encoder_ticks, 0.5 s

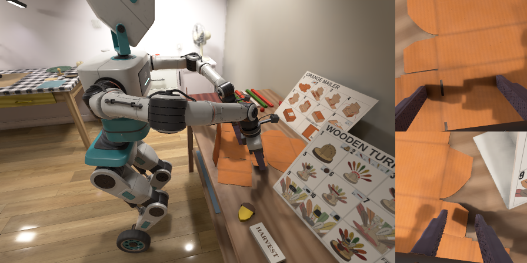R joints 105 41 -120 85 -92 53 -122, 624 -254 48, 39 4 -92, -17 -98 -12, 50. L joints 91 7 -104 73 -104 65 -120, 595 -13 18, 36 -7 -93, -19 -98 0, 128. Torso joints 276. Base. Camera 344 -825 585, 3 83 -56, 100 -3 0
3242,2510,686,3013,1005,2652,655,50,3083,2132,870,2876,866,2793,680,128,276,0,0,2048

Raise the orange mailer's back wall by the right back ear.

3215,2484,674,2992,997,2623,676,50,3063,2126,860,2858,868,2783,664,128,275,0,0,2048
